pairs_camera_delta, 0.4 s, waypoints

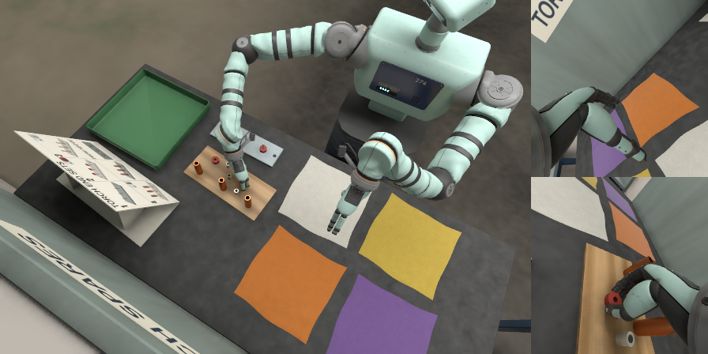R -79 17 1100, -2 42 91, 29 87 -40, 20, tips 12 22 104, 18 54 106, 3 55 105. L 191 94 801, -2 42 91, 47 -79 38, 81, tips 13 10 103, 18 -89 104, 3 -89 105. Base. Camera 1028, 2 -42 -91

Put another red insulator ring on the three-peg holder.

R: position x=+2 y=-39 z=-61 grip=-15 thumb thumb_x=+2 thumb_y=+17 thumb_z=-5 index index_x=-1 index_y=-13 index_z=-4 middle middle_x=+0 middle_y=-5 middle_z=-2 | L: position x=+0 y=+0 z=+0 rotation rx=+0.0 ry=-0.1 rz=+0.0
